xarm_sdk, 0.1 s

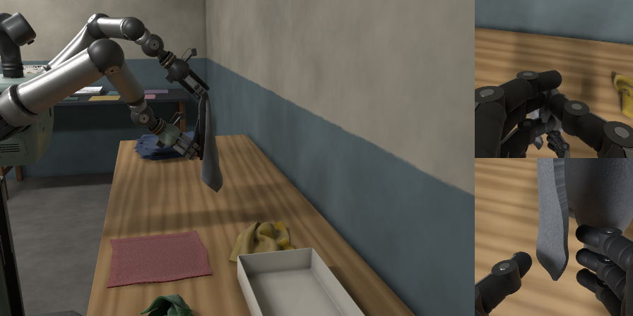R 626 23 220, 72 23 -65, 29 -96 -1, 40, tips 0 -29 145, 23 28 147, 0 28 147, -23 28 147. L 672 5 441, 71 3 -70, 4 -100 0, 1, tips 0 4 142, 23 -3 144, 0 -15 148, -23 -4 144. Base. Camera 488 -1581 674, 19 94 -29, 98 -19 0
right.set_servo_cartesian([625.9, 22.8, 219.6, -178.8, -49.4, 16.1])
right.set_gripper_position(266)
right.move_thumb(0.0, -29.4, 144.9)
right.move_index(23.0, 28.0, 147.0)
right.move_middle(0.0, 27.8, 146.8)
right.move_ring(-23.0, 27.9, 146.6)
left.set_servo_cartesian([671.9, 5.4, 440.8, 179.8, -45.3, 2.5])
left.set_gripper_position(9)
left.move_thumb(0.0, 4.3, 141.8)
left.move_index(23.0, -3.0, 143.5)
left.move_middle(0.0, -14.7, 147.6)
left.move_ring(-23.0, -3.9, 144.1)
base.move(0.0, 0.0, 0.0)

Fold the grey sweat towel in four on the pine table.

right.set_gripper_position(201)
right.move_thumb(0.0, -24.4, 144.9)
right.move_index(23.0, 21.7, 147.0)
right.move_middle(0.0, 23.5, 146.8)
right.move_ring(-23.0, 23.4, 146.6)
left.set_servo_cartesian([672.0, 5.4, 440.9, 179.7, -45.3, 2.5])
left.set_gripper_position(0)
left.move_thumb(0.0, -3.4, 138.6)
left.move_index(23.0, -2.9, 143.5)
left.move_middle(0.0, -2.6, 143.5)
left.move_ring(-23.0, -3.5, 143.9)
base.move(0.0, -0.1, 0.0)
